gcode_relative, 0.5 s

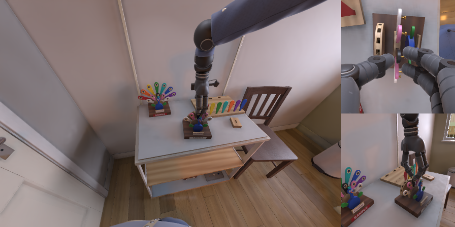R 653 -73 935, -6 -8 -99, -99 -15 7, 12, tips 0 -18 176, 15 17 178, -15 17 178. Base. Camera 139 9 1336, 74 12 -66, 15 -99 0

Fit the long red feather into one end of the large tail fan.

G91 G1 X25.6 Y-1.5 Z16.4 A-5.1 B-9.7 C-31.4 S15.8
M100 (thumb) 0.0 -2.8 0.1
M100 (index) 0.0 2.0 0.1
M100 (middle) 0.0 1.1 0.1
